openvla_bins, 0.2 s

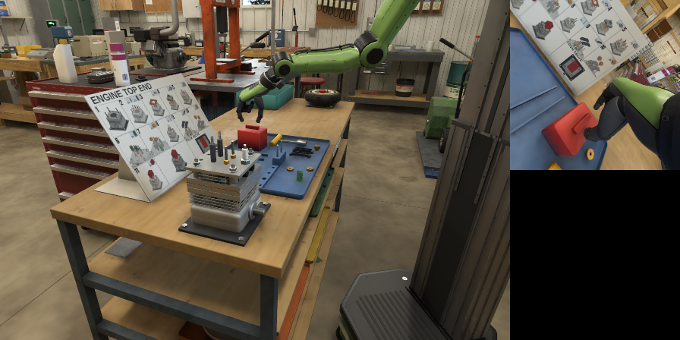R -19 -184 1150, -2 81 59, -100 -7 6, 27, tips 15 17 125, 15 75 125, 6 44 74, -10 40 66. Base. Camera 1240, -1 -91 -42

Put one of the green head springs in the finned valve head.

123 117 160 139 129 129 53 128 129 128 128 129 128 128 128 128 128 128 128 128 128 128
